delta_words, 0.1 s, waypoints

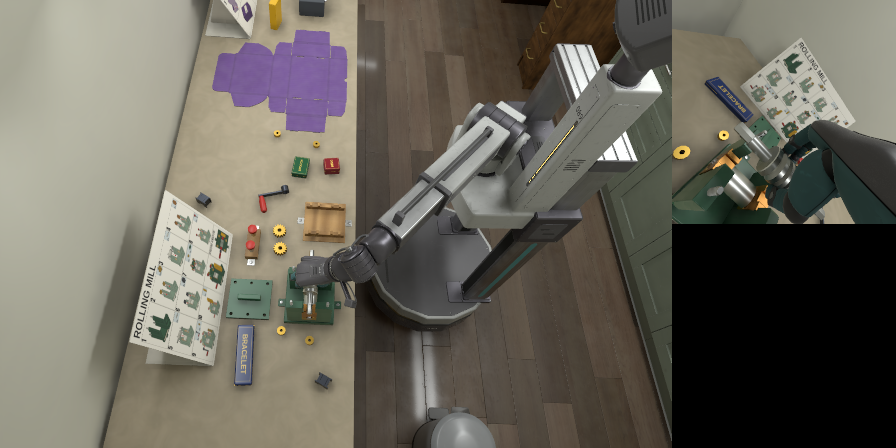R 4 1172 438, 0 98 21, -100 0 -1, 31, tips 16 24 122, 24 69 123, 6 70 122, -8 29 65, -16 31 56. Base. Camera 1370, 6 88 47, 100 -6 0

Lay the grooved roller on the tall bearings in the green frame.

R down 27 near 1 close 15t502538483i498485496m499477489r500500499l501500501 B500500500
